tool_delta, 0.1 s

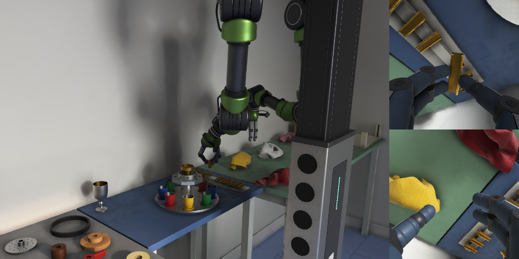R 295 407 1730, 0 100 0, -2 0 -100, 47, tips 0 -33 146, 12 31 147, -12 31 147. L 76 496 1586, -3 95 31, -99 1 -14, 10, tips 0 14 145, 12 -13 147, -12 -14 146. Base. Camera 1410, 0 21 98, 100 -1 0

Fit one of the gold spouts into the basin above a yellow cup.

R500500500500500500501t500500500i500500500m500500500 L513518485500487450490t500490496i500509497m500507497
